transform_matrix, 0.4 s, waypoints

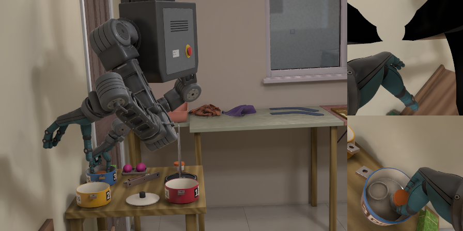R 417 -167 46, 2 2 -100, 82 57 3, 30, tips 14 12 124, 14 70 125, 6 45 63, -10 43 56. L 2 541 363, 27 -1 -96, -96 0 -27, 96, tips 15 12 123, 21 -106 124, 4 -106 125, -12 -107 122. Base. Camera -773 1516 671, 42 -89 -19, -90 -42 -6
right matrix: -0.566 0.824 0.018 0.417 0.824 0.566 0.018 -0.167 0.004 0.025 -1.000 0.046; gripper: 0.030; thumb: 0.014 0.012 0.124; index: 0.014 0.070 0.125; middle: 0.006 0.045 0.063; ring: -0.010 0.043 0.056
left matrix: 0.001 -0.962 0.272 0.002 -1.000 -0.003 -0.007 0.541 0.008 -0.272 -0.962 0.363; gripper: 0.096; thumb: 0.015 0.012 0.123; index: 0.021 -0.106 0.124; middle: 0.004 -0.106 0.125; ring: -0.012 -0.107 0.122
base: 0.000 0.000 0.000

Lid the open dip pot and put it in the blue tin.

right matrix: -0.564 0.825 0.031 0.414 0.826 0.564 0.012 -0.169 -0.007 0.032 -0.999 0.046; gripper: 0.016; thumb: 0.016 0.033 0.121; index: 0.017 0.051 0.120; ring: -0.010 0.042 0.056
left matrix: 0.000 -0.964 0.265 0.002 -1.000 -0.001 -0.003 0.541 0.003 -0.265 -0.964 0.362
